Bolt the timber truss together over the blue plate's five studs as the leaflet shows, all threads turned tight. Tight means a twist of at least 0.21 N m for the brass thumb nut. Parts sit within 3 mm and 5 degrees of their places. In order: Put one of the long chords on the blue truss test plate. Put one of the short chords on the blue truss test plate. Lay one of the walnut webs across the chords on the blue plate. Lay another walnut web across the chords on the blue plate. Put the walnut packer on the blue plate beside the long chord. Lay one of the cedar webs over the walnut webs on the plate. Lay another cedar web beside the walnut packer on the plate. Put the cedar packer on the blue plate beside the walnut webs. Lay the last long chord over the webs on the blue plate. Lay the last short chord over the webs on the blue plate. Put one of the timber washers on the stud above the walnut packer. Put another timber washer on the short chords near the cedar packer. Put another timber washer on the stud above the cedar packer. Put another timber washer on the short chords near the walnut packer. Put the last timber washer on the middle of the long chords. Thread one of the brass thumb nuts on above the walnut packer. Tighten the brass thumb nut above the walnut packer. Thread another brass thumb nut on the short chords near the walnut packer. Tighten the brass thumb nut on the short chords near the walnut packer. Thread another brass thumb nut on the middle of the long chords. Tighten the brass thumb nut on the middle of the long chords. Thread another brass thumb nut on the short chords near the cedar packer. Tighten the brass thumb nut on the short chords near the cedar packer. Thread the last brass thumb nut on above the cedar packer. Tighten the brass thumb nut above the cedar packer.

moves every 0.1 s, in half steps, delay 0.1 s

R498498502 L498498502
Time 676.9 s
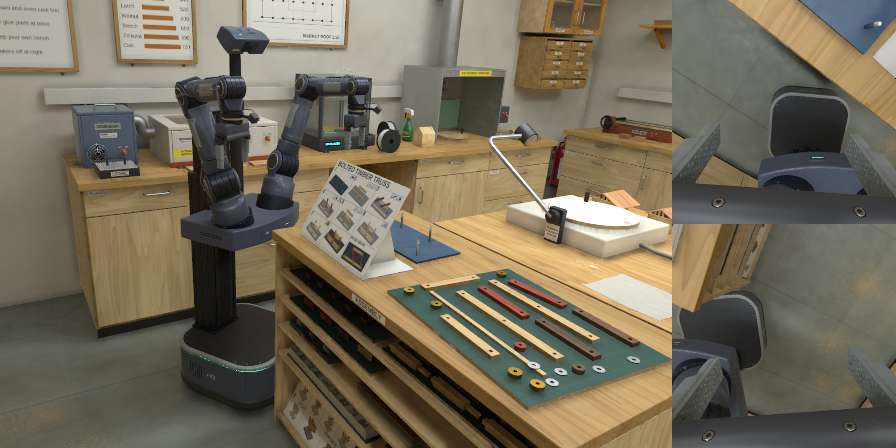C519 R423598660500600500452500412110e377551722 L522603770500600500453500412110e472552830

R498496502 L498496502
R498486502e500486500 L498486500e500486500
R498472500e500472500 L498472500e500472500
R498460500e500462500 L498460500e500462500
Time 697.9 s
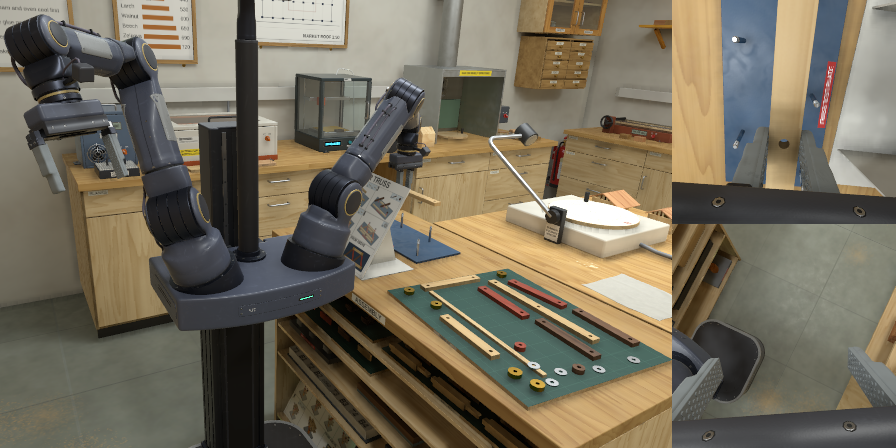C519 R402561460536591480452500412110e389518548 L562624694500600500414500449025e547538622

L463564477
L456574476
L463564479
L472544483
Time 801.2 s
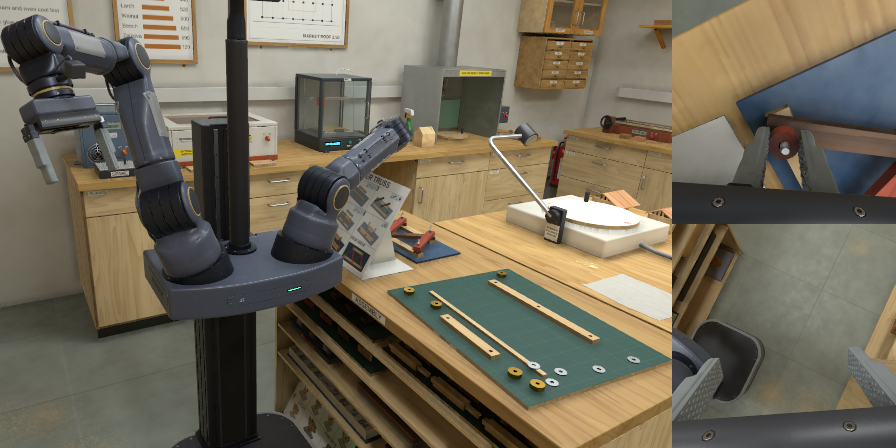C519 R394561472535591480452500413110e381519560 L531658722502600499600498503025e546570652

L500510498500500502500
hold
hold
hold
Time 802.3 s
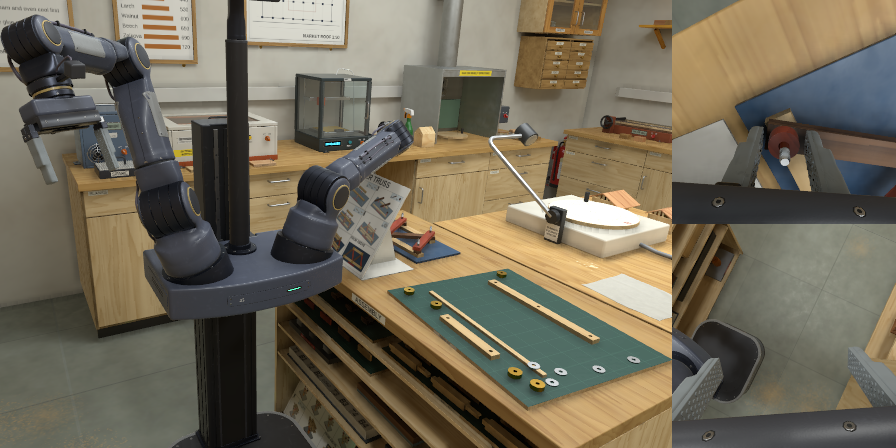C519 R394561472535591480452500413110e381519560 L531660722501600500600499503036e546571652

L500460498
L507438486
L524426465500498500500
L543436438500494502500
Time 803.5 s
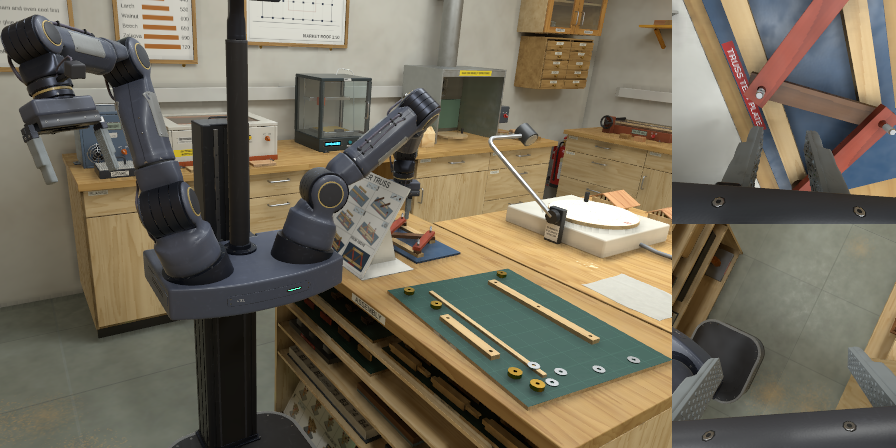C519 R394561472535591480451500413110e381519560 L563644676500600500599500516036e556542611

L571498394498492500500e500478427
L574498391498492500500e498482429
L571498394500492500500
L571498394500492500500
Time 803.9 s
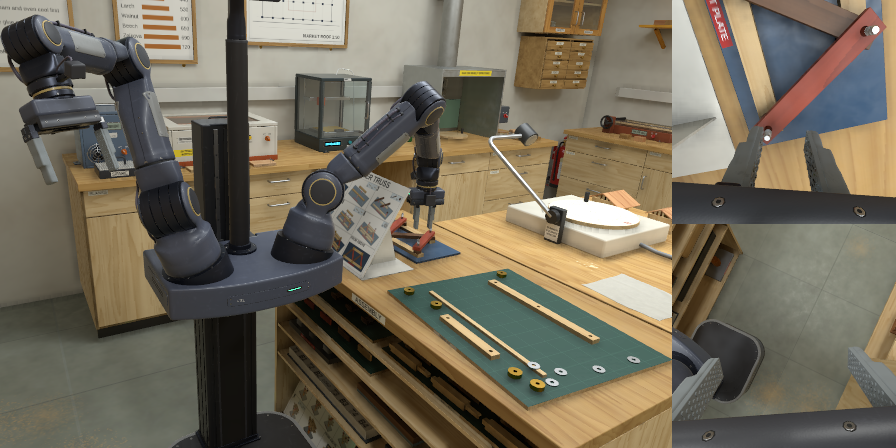C519 R394561472535591480452500413110e381519560 L579644653500600500597500522036e556538595

L571498396500492500500
L571500396500492500500
L573500394498492500500
L572498392498490500500e505518434
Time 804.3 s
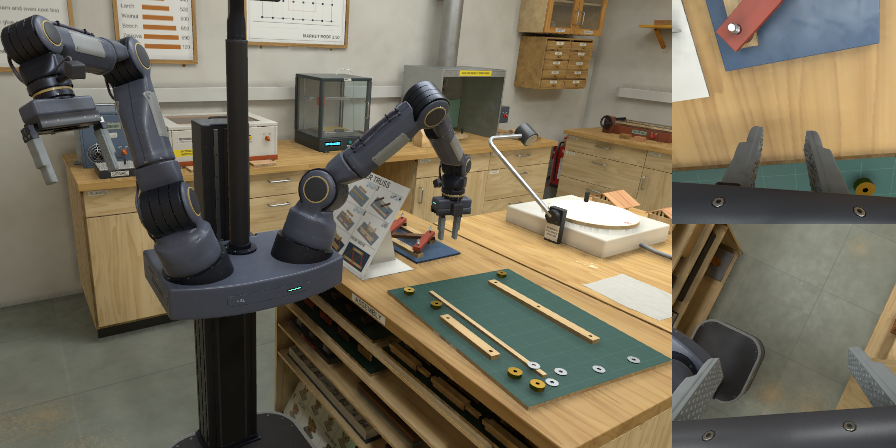C519 R394561472535591480452500413110e381519560 L595644630500600500596500528036e556538581

L569498398500490498500e505522436
L569498396500492498500
L571498396500492500500
L571498396500492500500
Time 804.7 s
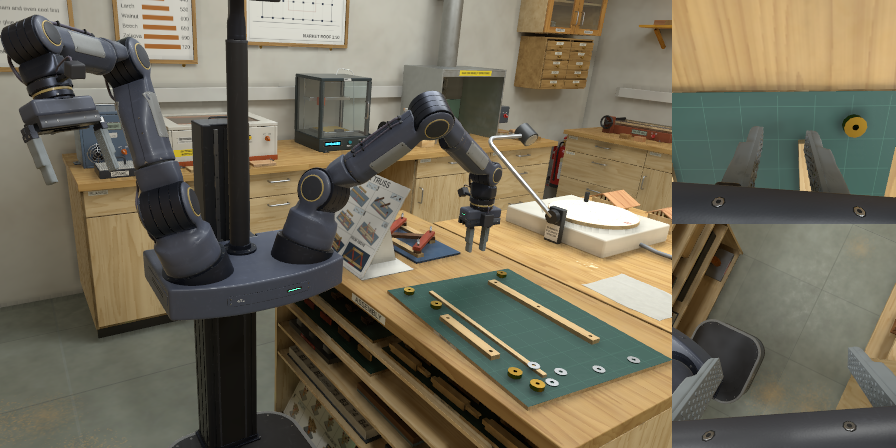C519 R394561472535591480452500413110e381519560 L611643607500600500594500535036e557544568

L569498396500492500500
L571498396498492498500
L571498396498492498500
L569498398500492498500
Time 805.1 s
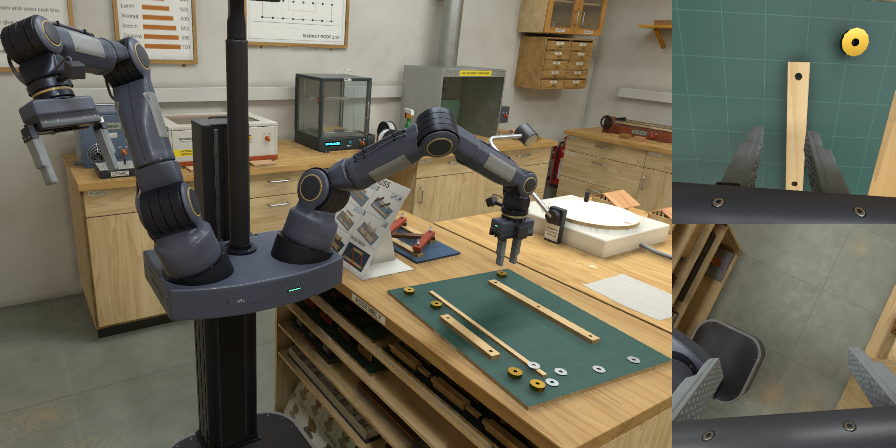C519 R394561472535591480452500413110e381519560 L627643584500600500591500541036e560553559

L565498405500492500500
L553498420498492500500e521554484
L538498443
L520498469500498498500
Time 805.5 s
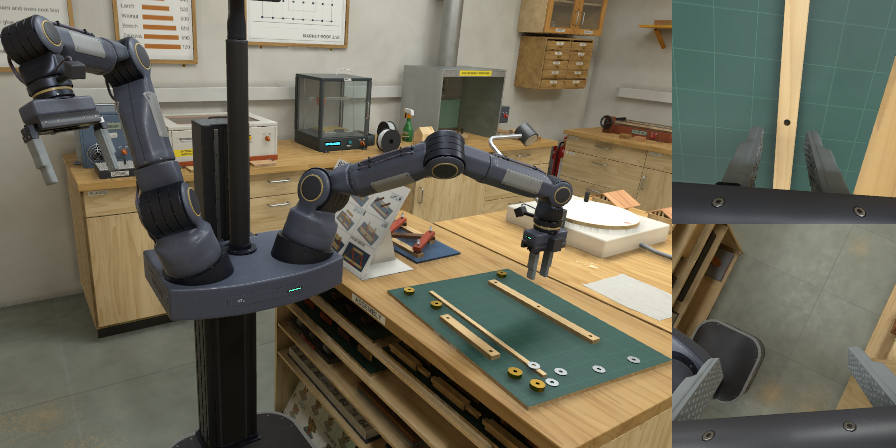C519 R394561472535591480452500413110e381519560 L639643567499600500589501545036e565564555

hold
L500498498
hold
hold
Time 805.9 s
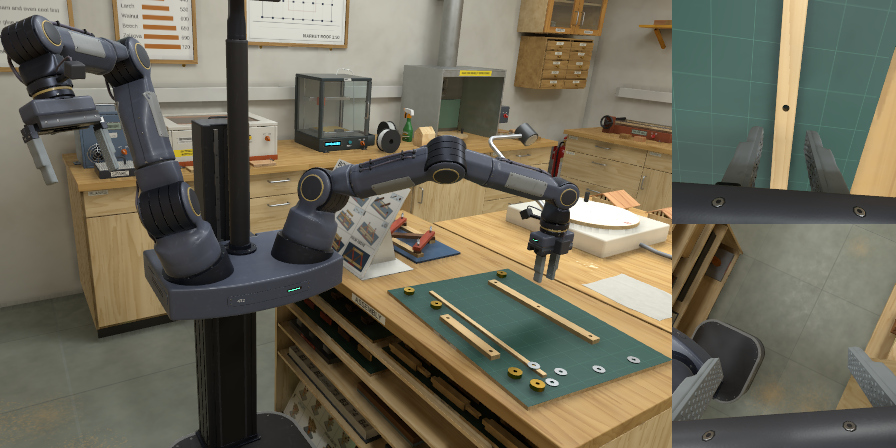C519 R394561472535591480452500413110e381519560 L640643565500600500589500546036e565565555

hold
L498498502
L497498505
L497498507
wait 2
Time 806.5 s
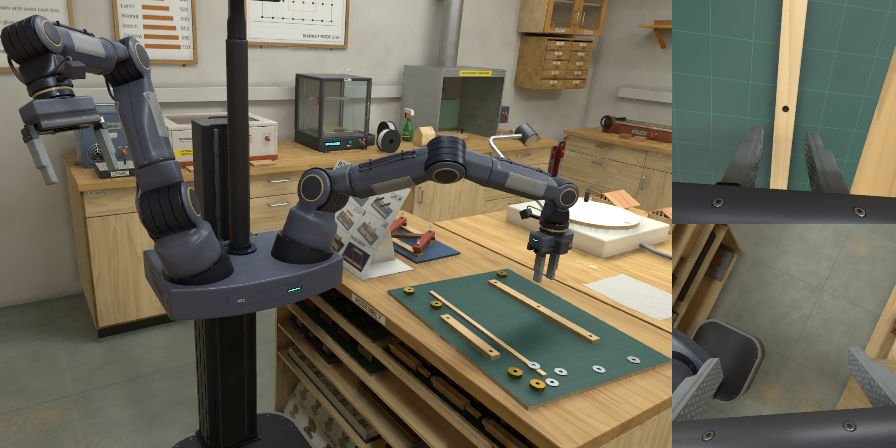C519 R394561472535591480452500413110e381519560 L640643566500600500589500546036e565564555

hold
L498516500
L498536500
L498560502
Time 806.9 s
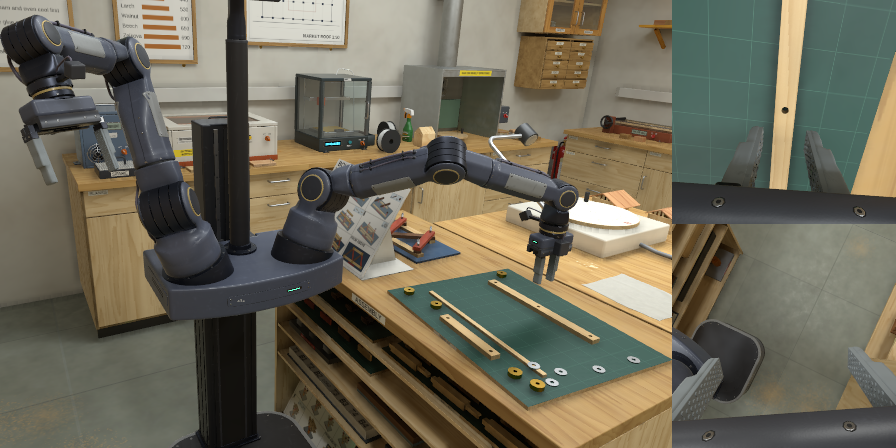C519 R394561472535591480452500413110e381519560 L640647566500600500589500546036e566566555

L499572504500498500500
L498570502
L500554500
L498538502
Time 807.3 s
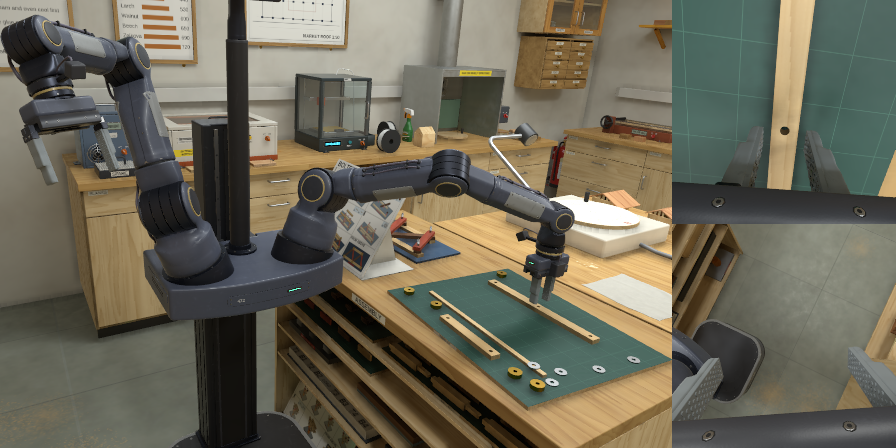C519 R394561472535591480452500413110e381519560 L640662566500600500589500546036e568574555

L498526502
L498512500
hold
hold
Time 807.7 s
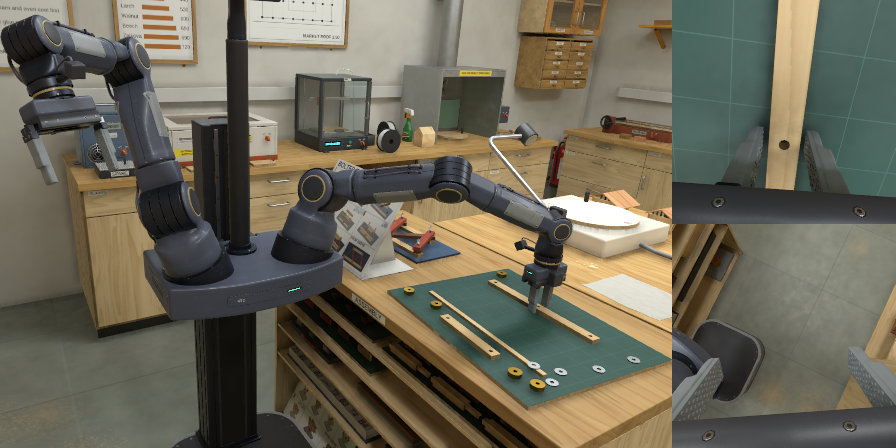C519 R394561472535591480452500413110e381519560 L640666566500600500589500546036e569576555

L498498500500500498477
hold
hold
hold
hold
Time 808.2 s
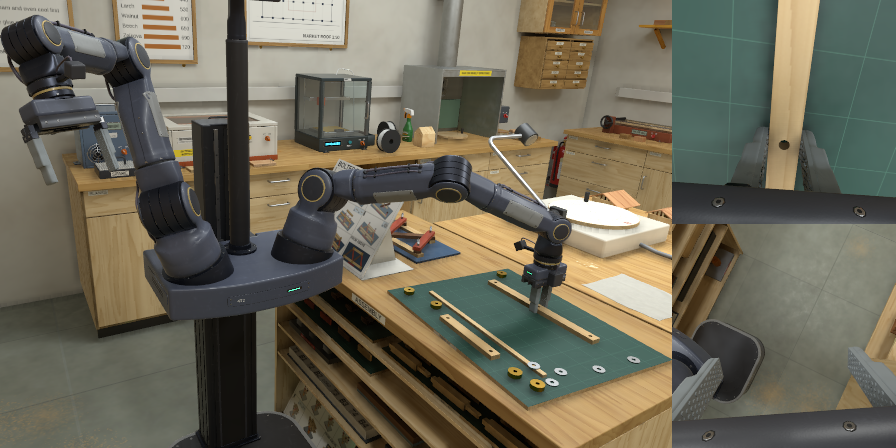C519 R394561472535591480452500413110e381519560 L640666566501600500589500546026e569576555

hold
L498494500
L498472500
L495448507e491472498
L478436531e481450498
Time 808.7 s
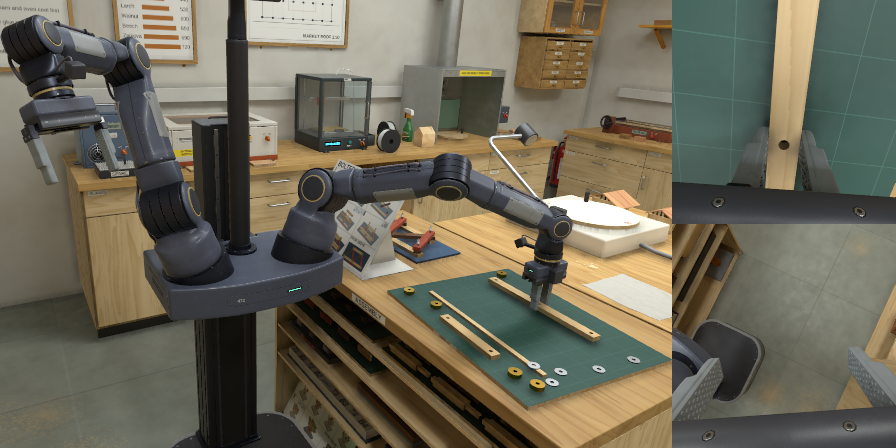C519 R394561472535591480452500413110e381519560 L640660566501600500589499546025e568572554

L455438560e476432505
L436452586e474424513
L428474598500498502500
L425484603
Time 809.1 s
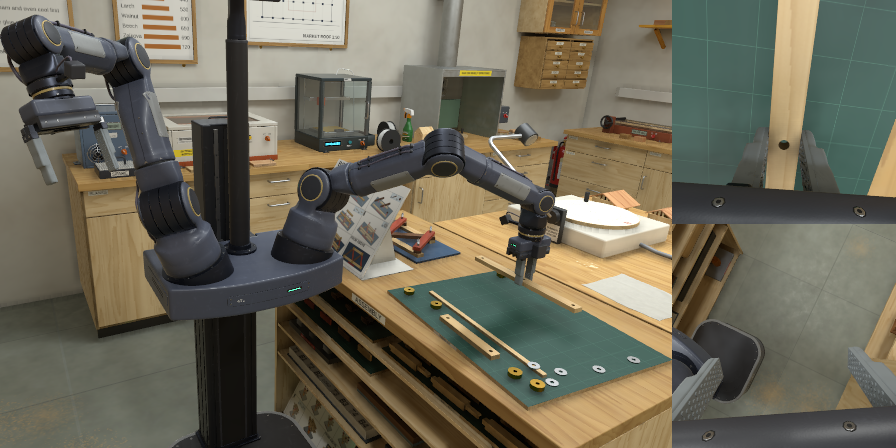C519 R394561472535591480452500413110e381519560 L628651583501600500588500547025e562557557

L423484603
L423484605500498500500
L422484609
L422484609e489464547
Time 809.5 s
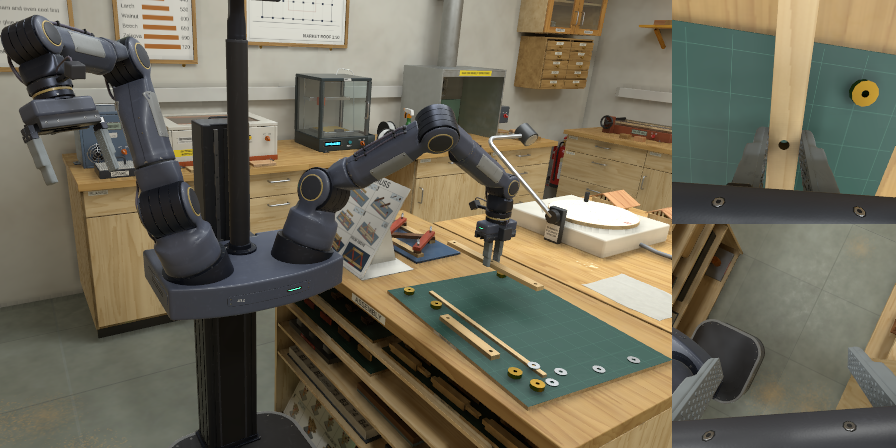C519 R394561472535591480452500413110e381519560 L611648605501600499588500548025e559546567

L421484606
L423484603500498500500
L423484605
L423484605502498502500
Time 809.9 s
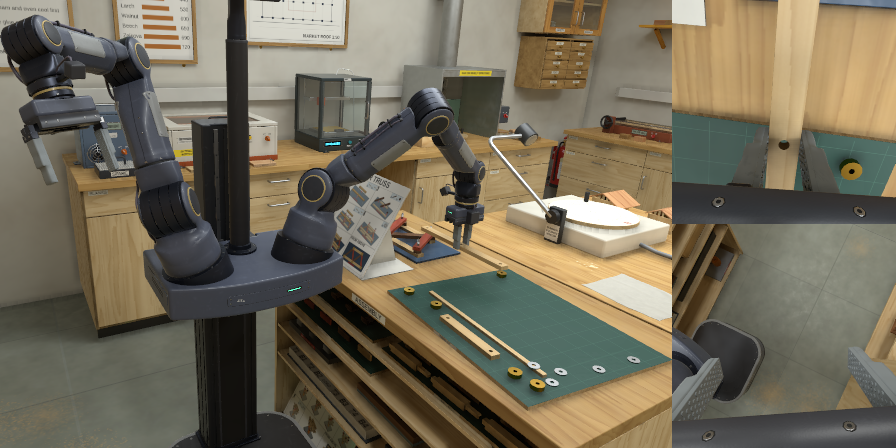C519 R394561472535591480452500413110e381519560 L595645628501600499587500549025e556539579

L423484605502498502500
L425484605
L424484607500498500500
L422484608e502506561
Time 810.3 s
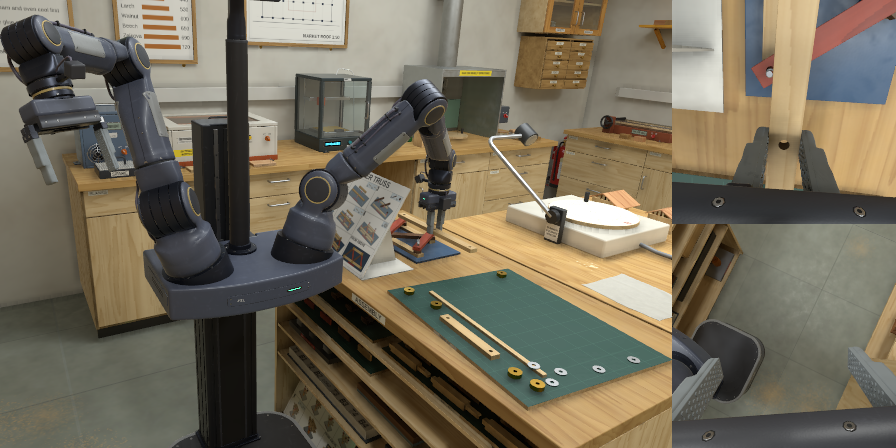C519 R394561472535591480452500413110e381519560 L578642651500600500587500550025e555536593

L421484606
L423486603502498500500
L425486603
L430492598
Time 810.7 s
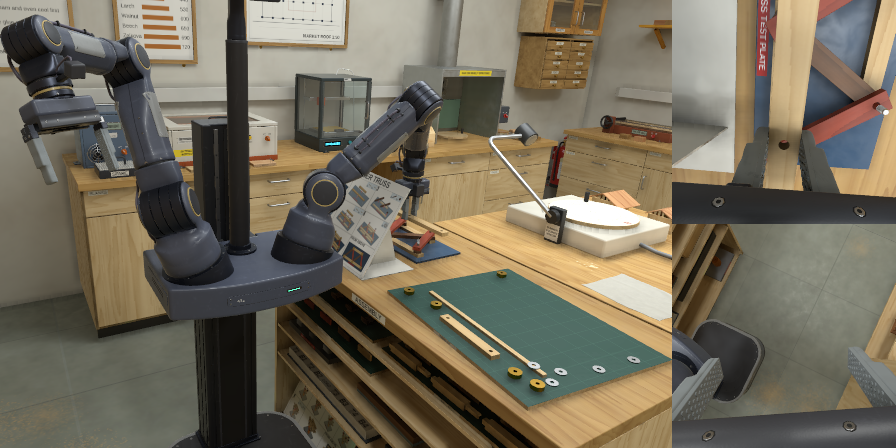C519 R394561472536591480452500413110e381519560 L561639674500600500586500551025e555540607

L436502588
L455518560500498502500
L476528531
L492520510
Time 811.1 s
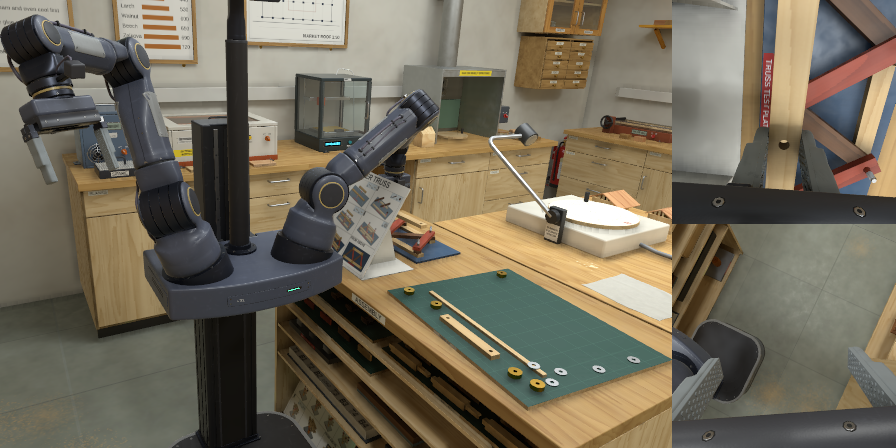C519 R394561472536591480452500413110e381519560 L551642688500600500586500551025e557547619

hold
hold
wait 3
L500498498
L499498496
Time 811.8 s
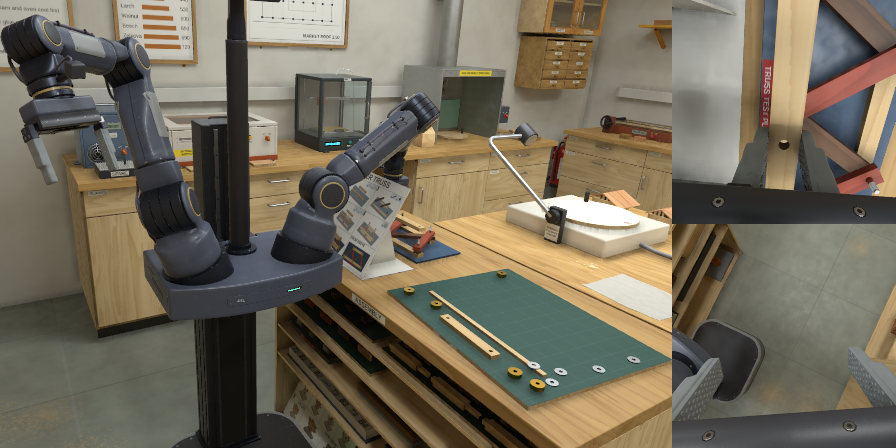C519 R394561472535591480452500413110e381519560 L551643688500600500586500551025e557547619

hold
L500498498
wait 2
L500510500500502498500
L502520500500504498500
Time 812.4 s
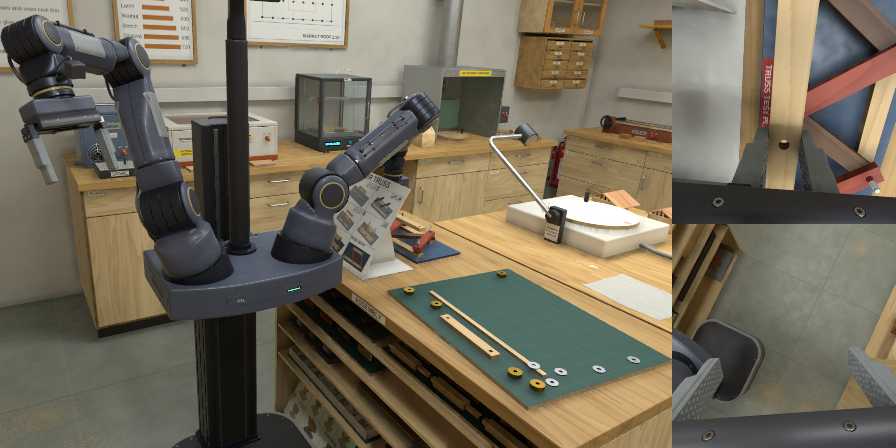C519 R394561472535591480452500413110e381519560 L551643688500600500586500551025e557547619

L502524500
L500524500502498500500
L498522500502496500500
L500518498
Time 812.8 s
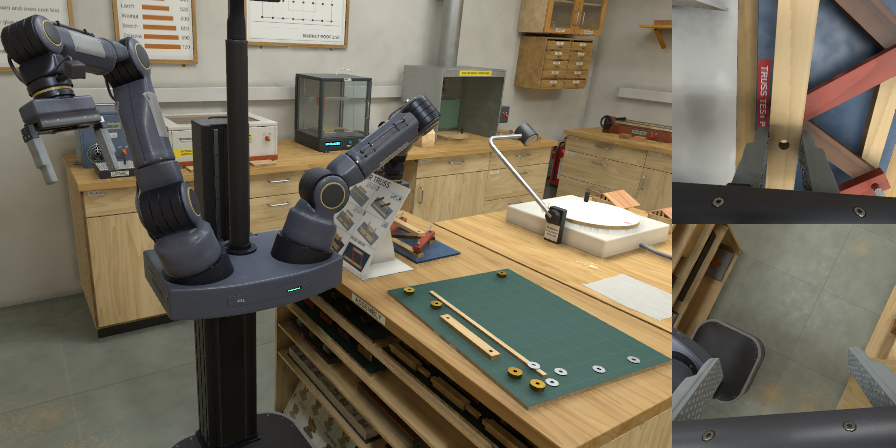C519 R394561472535591480452500413110e381519560 L552649688500600501586499551025e559550621

L500516498
L500516498
L498514498503500495500
L497512496504500491500
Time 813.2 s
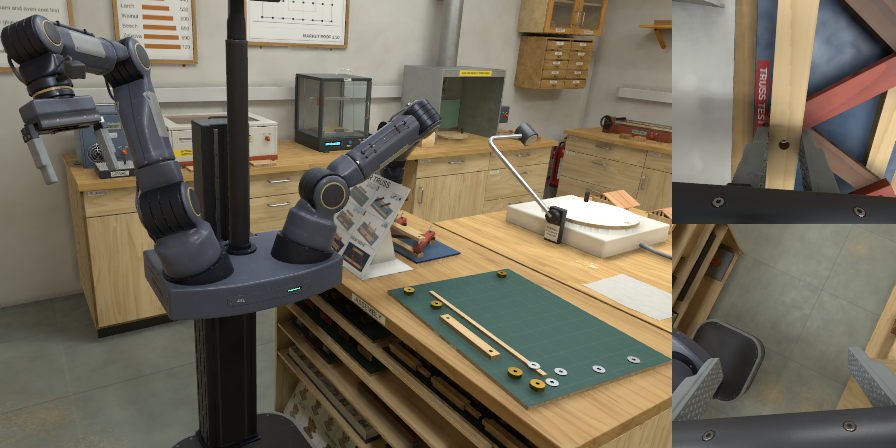C519 R394561472535591480452500413110e381519560 L552653688501600501586499551025e559552622

L497508496
L498506498502500498500
L496506499
L494502501
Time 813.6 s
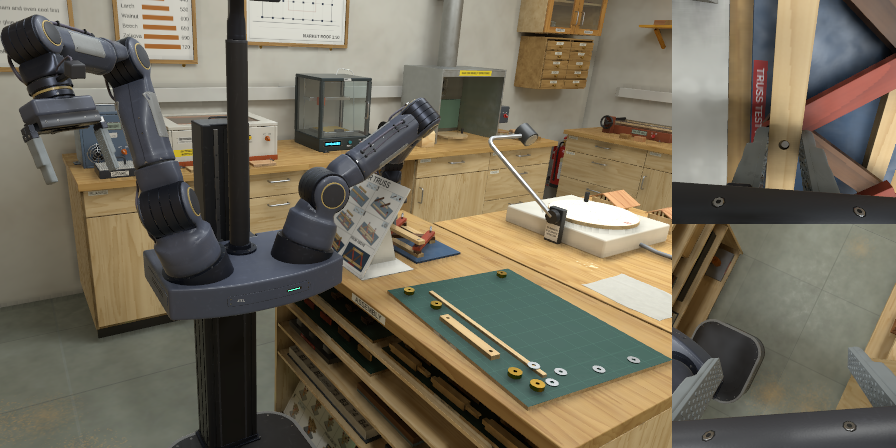C519 R394561472535591480452500413110e381519560 L552655688505600503586494551025e559551623

L494500501
L496502499
L498506498497500507500
L500510498496500509500
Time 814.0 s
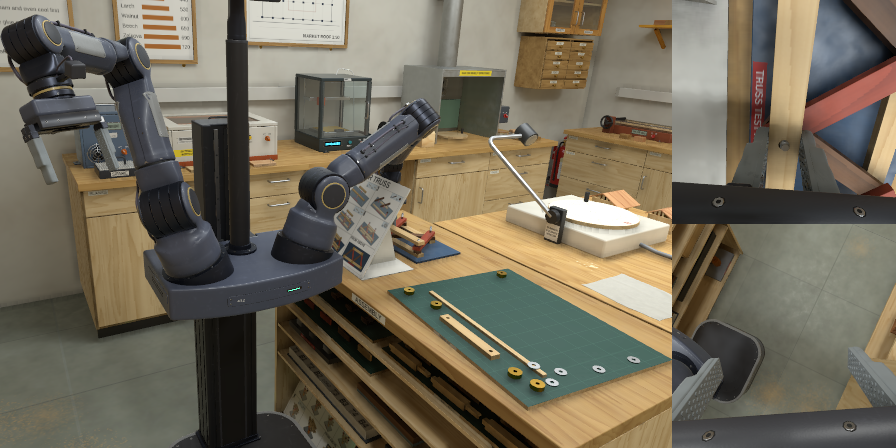C519 R394561472535591480452500413110e381519560 L552655688505600503586494551025e559552623

L500506498497500507500
L500500500498500502500
hold
hold
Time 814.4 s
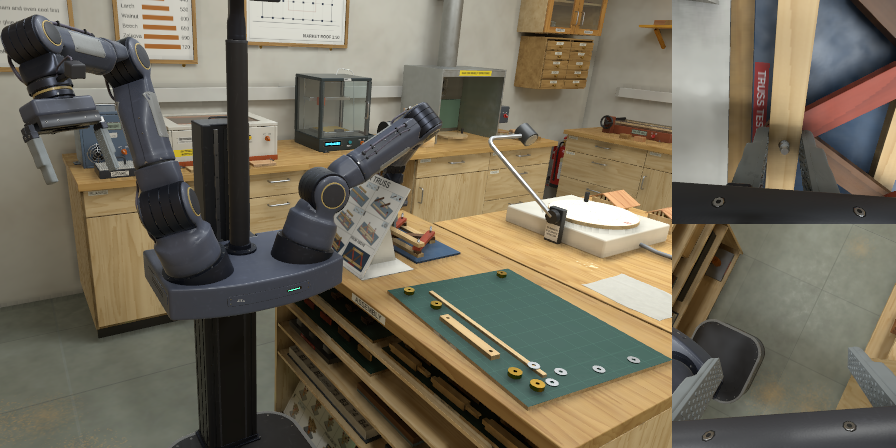C519 R394561472535591480452500413110e381519560 L552657688500600500586499551025e560554623

hold
L500500498500500500511
hold
hold
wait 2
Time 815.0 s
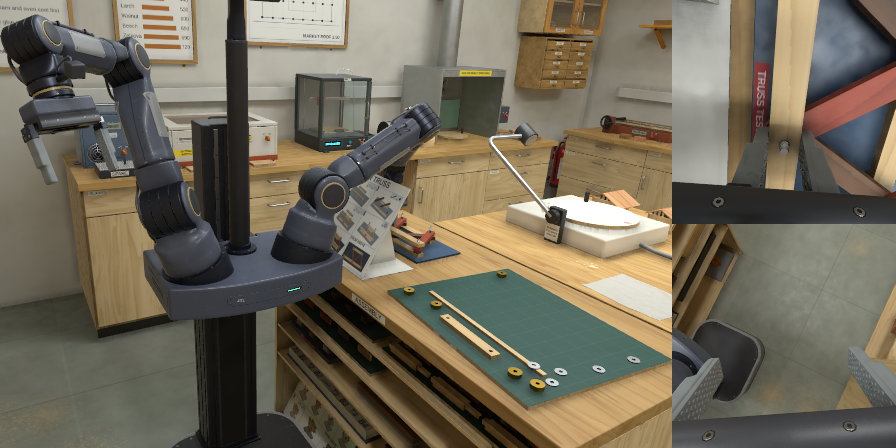C519 R394561472535591480452500413110e381519560 L552657688500600500586500551036e560554623

hold
L500494500
L500472500e498490490
L503450495500504500500e494474479
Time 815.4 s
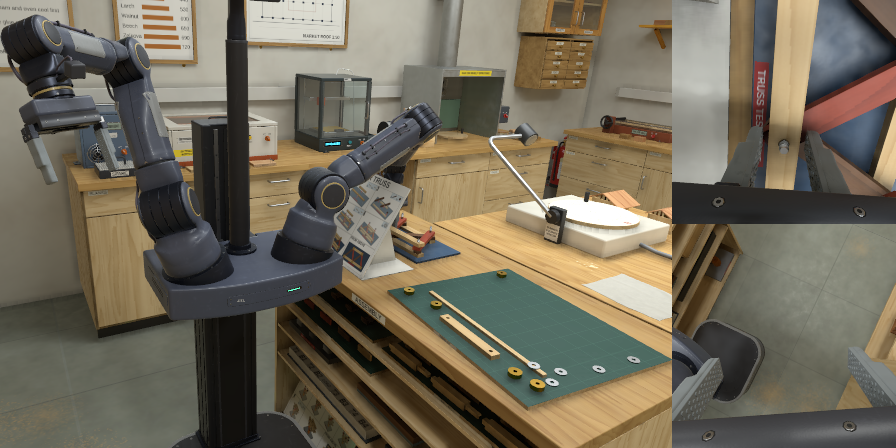C519 R394561472535591480452500413110e381519560 L552655688500600500586500551036e560554622

L522440469500526500500
L547448438500548500500
L565468416500566500500
L576488403500576500500
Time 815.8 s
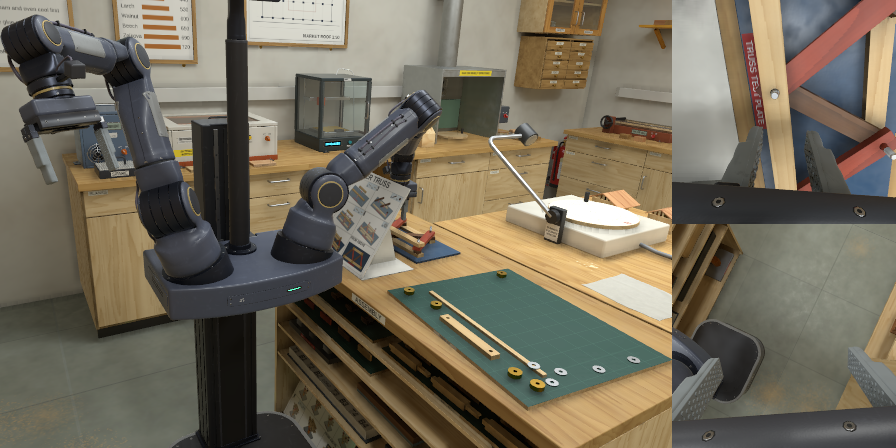C519 R394561472535591480451500413110e381519560 L561644677500600500597499522036e556542612

L583498398500582500500
L582498398500584500500
L578498399500582500500
L580496398500580500500
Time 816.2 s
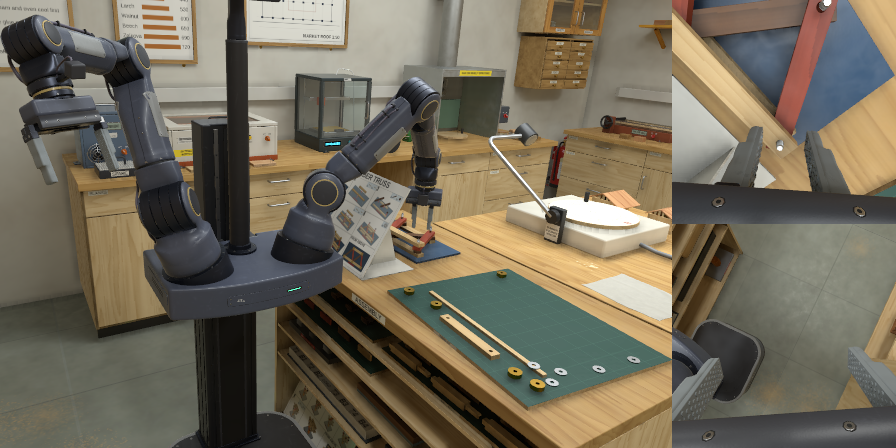C519 R394561472535591480452500413110e381519560 L579644655500600500592500461036e552535601

L576496393500582500500e492486461
L570498390500582498500e493488463
L550498384500580498500
L532498377500578500500
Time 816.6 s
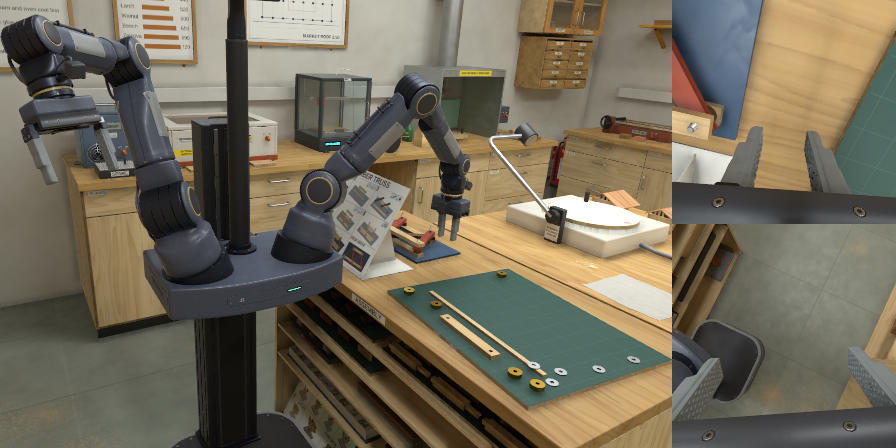C519 R394561472535591480452500413110e381519560 L594644631501600500553500415036e550532593

L509498372500572500500
L493498375500566500500
L481498373500564500500
L475498374500562500500
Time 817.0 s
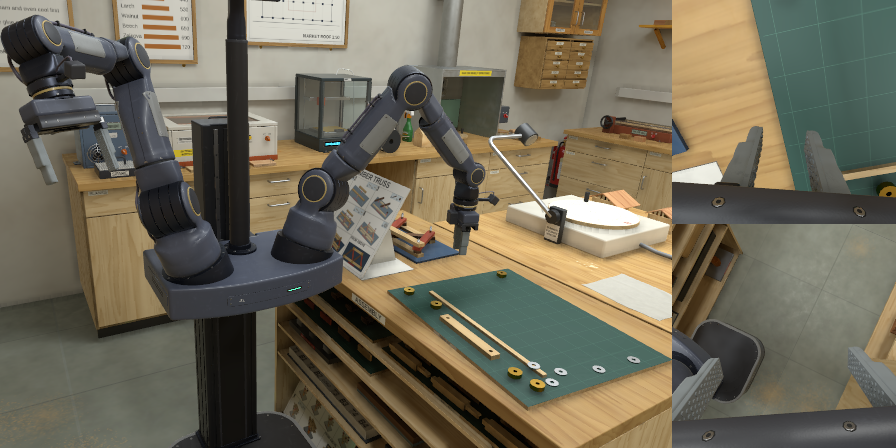C519 R394561472535591480451500413110e381519560 L594644603501600500503500400036e543527587

L474498373500562500500
L474498373500562500500
L474498373500562500500
L475498374500562500500
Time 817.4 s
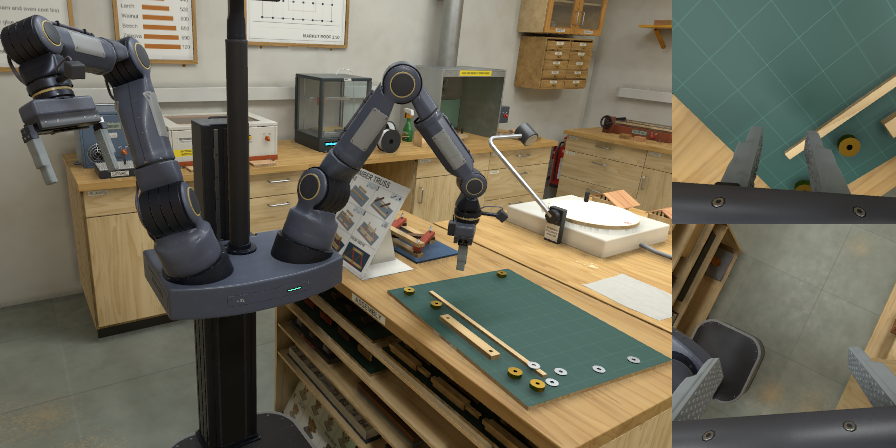C519 R394561472535591480452500413110e381519560 L589643576501600500457501410036e539524582

L472500371500562500500
L474500373500562500500
L476498380500560500500
L478498392498552500500
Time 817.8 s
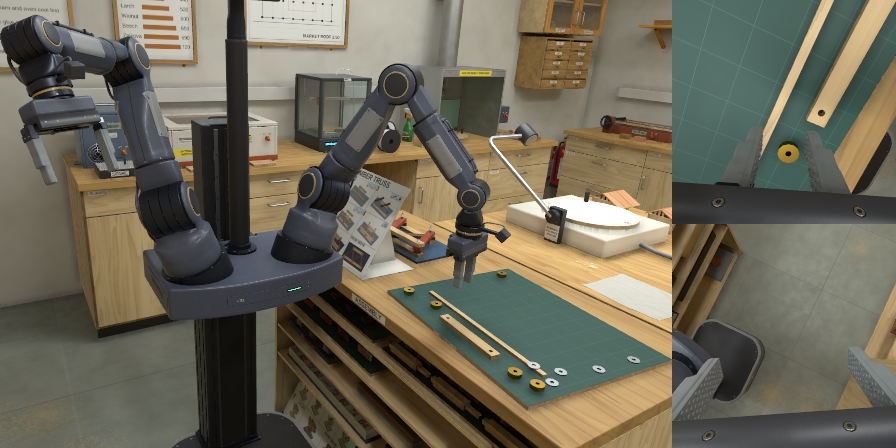C519 R394561472535591480452500413110e381519560 L583643548501600501421501439036e538525573

L483498416498540500500
L487498447500526500500
L493498475500514500500
hold
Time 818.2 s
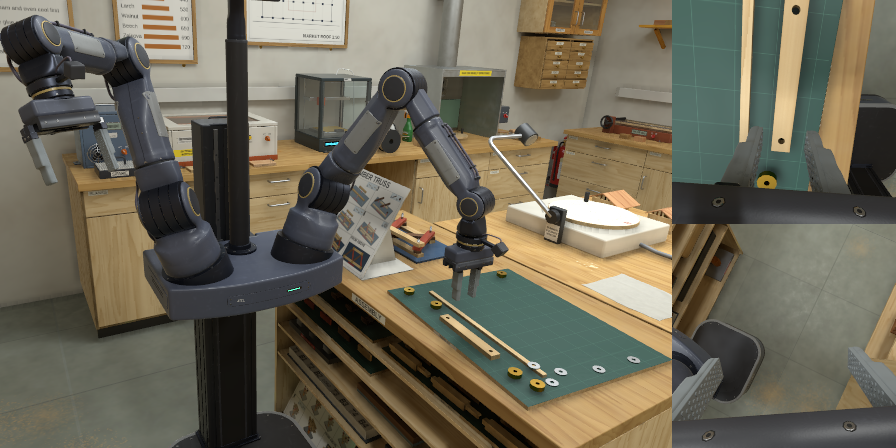C519 R394561472535591480452500413110e381519560 L581643535501600501409501458036e538527567

hold
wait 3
L501500504
hold
hold
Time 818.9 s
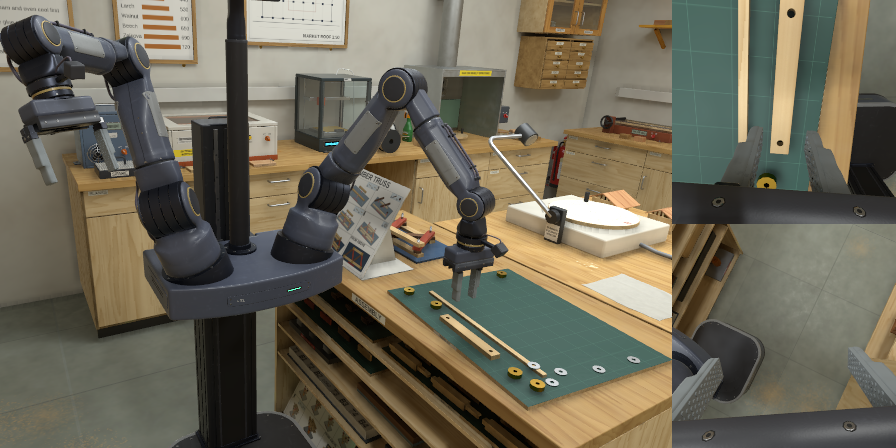C519 R394561472535591480452500413110e381519560 L581643535501600500409501458036e538527567

L498498502
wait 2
L500518500
L500538500498500502500
L502560498
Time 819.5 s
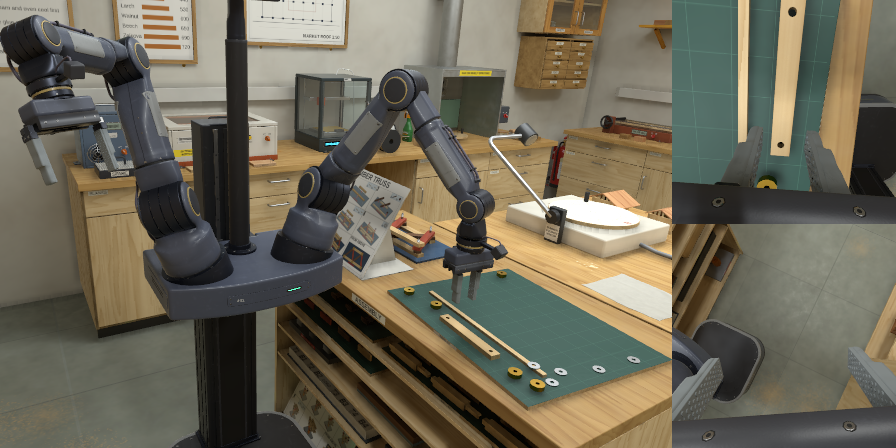C519 R394561472535591480452500413110e381519560 L581647535500600500409500458036e540529566

L503572495
L502566498
L500554500500498500500e518532470
L500538500
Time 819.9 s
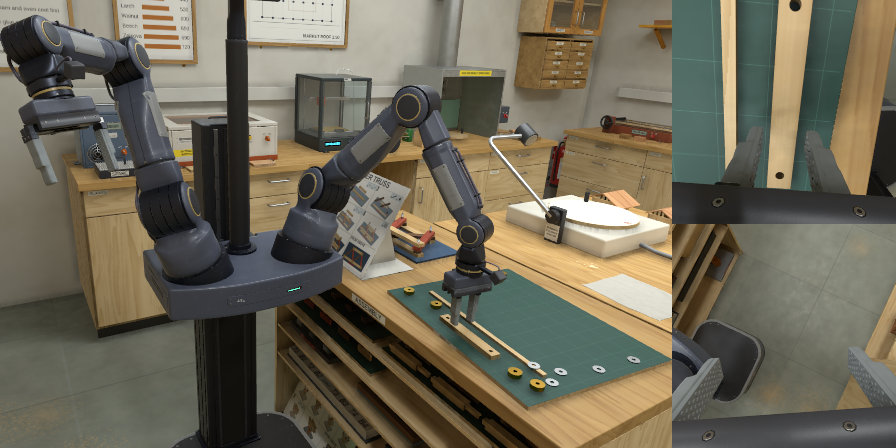C519 R394561472535591480452500413110e381519560 L582662534499600500410499457036e547537559

L498528500
L498514502
hold
hold
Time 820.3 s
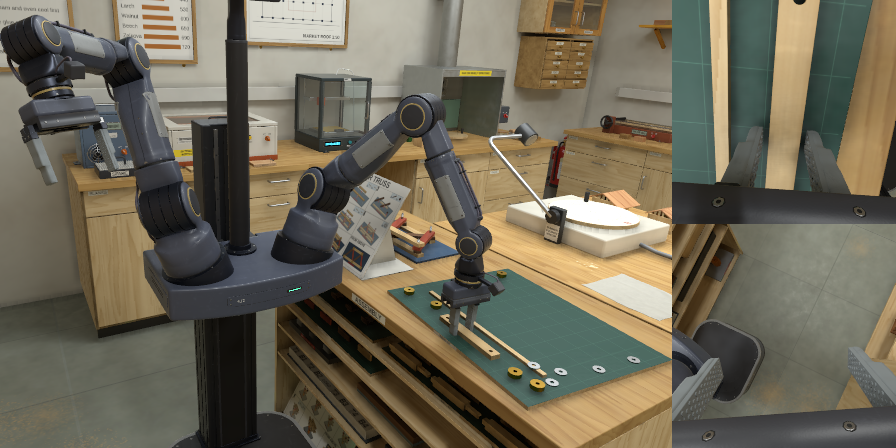C519 R394561472535591480452500413110e381519560 L582666534500600500410500457036e548540557

hold
hold
L498498502500500500477
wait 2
L500498500
hold
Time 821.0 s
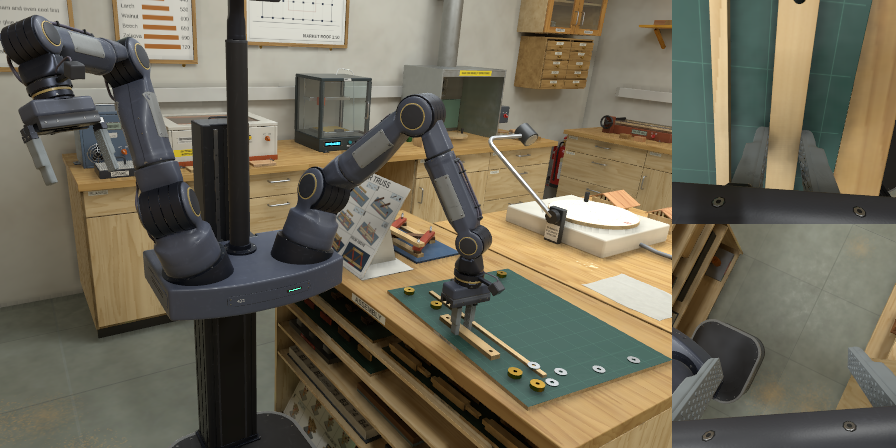C519 R394561472535591480452500413110e381519560 L581666534499600500410500457025e548540557

hold
L498486502
L498462502
L500442520
